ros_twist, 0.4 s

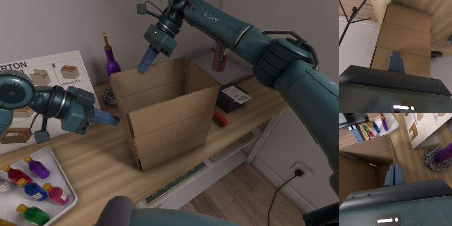R 588 -63 1021, -12 63 -77, 98 19 0, 3. L 443 43 955, 12 -69 -71, 98 19 -1, 0. Base. Head -15 44. Camera 108 -21 1279, 70 -19 -69, -26 -97 0

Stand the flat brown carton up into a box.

right_twist: {linear: {x: 0.000, y: -0.002, z: 0.000}, angular: {x: 0.00, y: 0.00, z: 0.00}}
right_gripper: {position: 0.000}
left_twist: {linear: {x: 0.058, y: 0.056, z: 0.101}, angular: {x: 0.19, y: 0.04, z: 0.01}}
left_gripper: {position: 0.000}
cmd_vel: {linear: {x: 0.000, y: 0.000}, angular: {z: 0.000}}
head: {pan: 0.00, tilt: 0.00}
